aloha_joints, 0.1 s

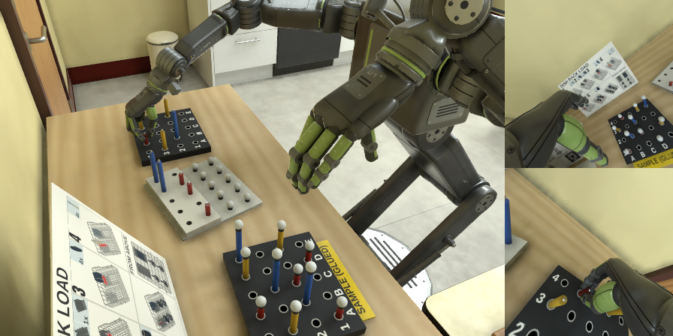R joints 91 41 -109 69 -106 42 -141, 659 -289 52, 0 0 -100, 100 1 0, 4, tips 15 36 124, 24 55 126, 6 56 125, -10 41 60, -21 40 55. L joints 104 67 -64 98 -98 96 -152, 477 369 359, 0 0 -100, -100 0 0, 96, tips 15 12 123, 21 -106 124, 4 -106 125, -13 -107 122, -28 -104 102. Torso joints 372. Base. Camera 737 717 678, -30 -73 -61, -93 38 0
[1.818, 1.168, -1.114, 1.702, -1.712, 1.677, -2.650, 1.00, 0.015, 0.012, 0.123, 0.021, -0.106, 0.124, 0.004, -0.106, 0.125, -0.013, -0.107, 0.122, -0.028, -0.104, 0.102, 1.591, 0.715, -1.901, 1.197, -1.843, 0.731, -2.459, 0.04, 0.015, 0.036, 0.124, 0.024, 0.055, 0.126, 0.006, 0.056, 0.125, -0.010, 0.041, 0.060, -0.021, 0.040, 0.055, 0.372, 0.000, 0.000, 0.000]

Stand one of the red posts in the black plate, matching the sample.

[1.818, 1.168, -1.114, 1.702, -1.712, 1.677, -2.650, 1.00, 0.015, 0.012, 0.123, 0.021, -0.106, 0.124, 0.004, -0.106, 0.125, -0.013, -0.107, 0.122, -0.028, -0.104, 0.102, 1.589, 0.713, -1.901, 1.196, -1.846, 0.728, -2.456, 0.00, 0.015, 0.040, 0.123, 0.023, 0.052, 0.124, 0.006, 0.054, 0.124, -0.010, 0.042, 0.060, -0.021, 0.040, 0.054, 0.372, 0.000, 0.000, 0.000]
